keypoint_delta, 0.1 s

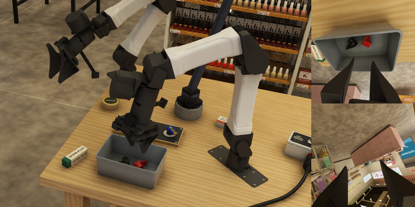R -281 734 1326, -63 48 -61, 57 -24 -78, 75. L 17 734 971, -21 96 -17, 78 6 -62, 40. Camera 828, 4 52 85, 100 -9 0

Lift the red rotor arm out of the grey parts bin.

L500516504504499493508504498
